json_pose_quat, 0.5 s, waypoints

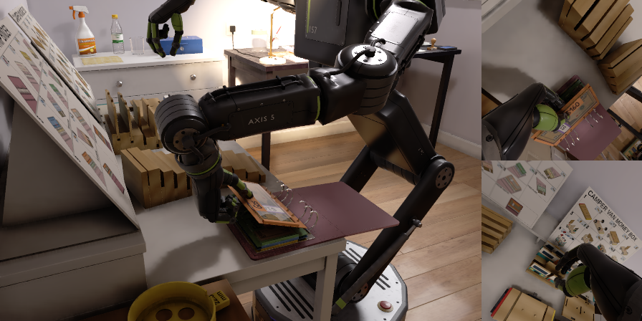R 448 -200 248, 0 0 -100, 100 -6 0, 12, tips 15 34 124, 23 60 126, 6 61 125, -10 40 66, -21 39 59. L 467 289 63, -89 -6 -46, -46 27 85, 0, tips 18 -42 124, 21 -59 127, 5 -55 125, -10 -40 66, -22 -39 59. Base. Camera 752 850 418, -40 -82 -41, -90 44 0
{"right": {"position": [0.448, -0.200, 0.248], "rotation": [0.000, 0.728, 0.686, 0.000], "gripper": 0.012, "thumb": [0.015, 0.034, 0.124], "index": [0.023, 0.060, 0.126], "middle": [0.006, 0.061, 0.125], "ring": [-0.010, 0.040, 0.066], "little": [-0.021, 0.039, 0.059]}, "left": {"position": [0.467, 0.289, 0.063], "rotation": [0.430, 0.526, -0.673, -0.294], "gripper": 0.000, "thumb": [0.018, -0.042, 0.124], "index": [0.021, -0.059, 0.127], "middle": [0.005, -0.055, 0.125], "ring": [-0.010, -0.040, 0.066], "little": [-0.022, -0.039, 0.059]}, "base": [0.000, 0.000, 0.000]}

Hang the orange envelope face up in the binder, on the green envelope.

{"right": {"position": [0.448, -0.201, 0.247]}, "left": {"position": [0.473, 0.288, 0.056], "rotation": [0.418, 0.533, -0.661, -0.322], "gripper": 0.002, "thumb": [0.018, -0.040, 0.124], "index": [0.020, -0.061, 0.127], "middle": [0.005, -0.057, 0.125], "little": [-0.021, -0.039, 0.060]}}
